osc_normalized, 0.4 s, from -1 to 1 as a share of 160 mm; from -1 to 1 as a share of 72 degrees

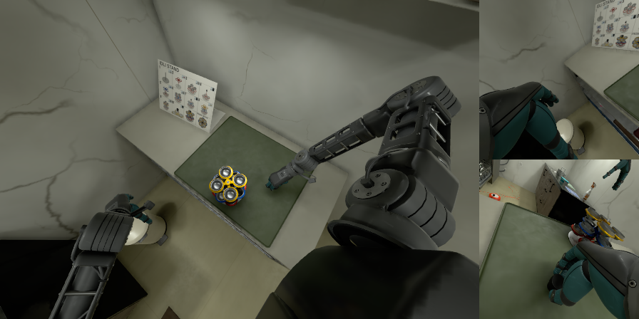R 221 -361 877, 0 -1 -100, 50 87 0, 29, tips 15 24 124, 24 67 126, 6 69 125, -10 40 66. L 527 102 1107, 0 0 -100, -100 0 0, 96, tips 15 12 123, 21 -106 124, 4 -106 125, -13 -107 122. Base. Camera 201 -48 1673, 29 -35 -89, -76 -65 0

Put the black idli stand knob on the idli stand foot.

[0.000, 0.000, 0.000, 0.000, 0.000, 0.000, 0.76, 0.005, 0.019, -0.004, 0.002, -0.019, -0.003, 0.001, -0.008, -0.005, 0.000, 0.000, 0.000, 0.000, 0.000, 0.000, 0.000, 0.000, 0.000, -1.00, 0.000, 0.000, 0.000, 0.000, 0.000, 0.000, 0.000, 0.000, 0.000, 0.000, 0.000, 0.000, 0.000, 0.000, 0.000]
